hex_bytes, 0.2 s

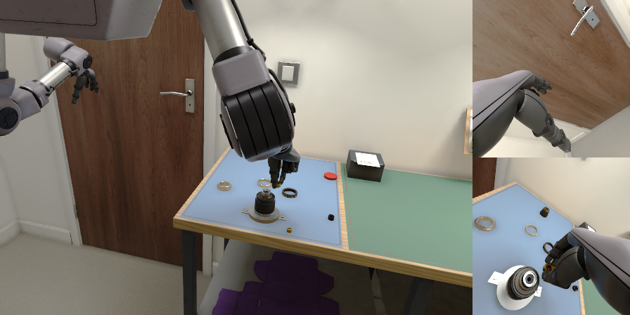R 139 439 843, 1 100 0, 42 -1 91, 16, tips 15 30 125, 22 60 125, 5 61 126, -12 42 58, -28 39 53. L -545 292 1187, -25 94 24, -23 18 -96, 96, tips 15 12 123, 26 -105 124, 5 -106 125, -16 -106 122, -40 -102 103. Base. Camera 544, 2 40 92, 100 -5 0

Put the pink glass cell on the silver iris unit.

8C27187AE7F57EE807FDF800800800800800800800800800800800800800800800800800800800800800000800800800800800800800800800800800800800800800800800800
